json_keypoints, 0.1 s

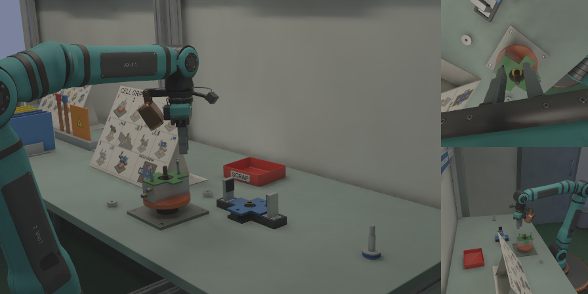R 452 81 186, 1 -1 -100, -66 -75 0, 28. Camera -416 -1111 584, 62 74 -26, 76 -65 -4
{"arm": {"points": [451.1, 81.6, 306.4, 467.9, 98.6, 186.3, 435.8, 62.5, 186.4]}}

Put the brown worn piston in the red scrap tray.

{"arm": {"points": [419.8, 115.4, 288.4, 435.7, 133.4, 168.4, 403.6, 97.3, 168.5]}}
